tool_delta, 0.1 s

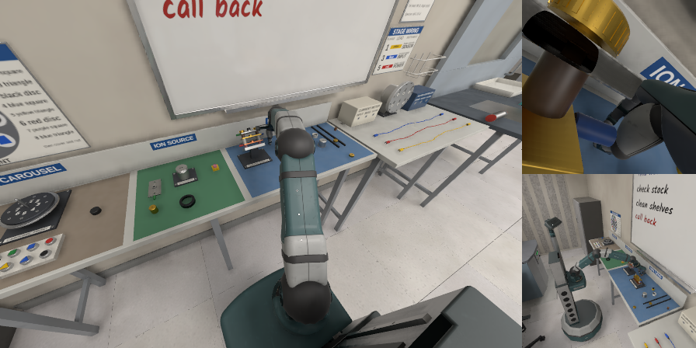R 48 547 831, 2 100 0, -8 0 100, 2, tips 15 35 124, 16 60 125, 6 44 70. Base. Head -27 44. Camera 566, 0 69 72, 100 0 0

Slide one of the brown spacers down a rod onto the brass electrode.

R498498481500500500498t501510497i502490497m500500497 B500500500
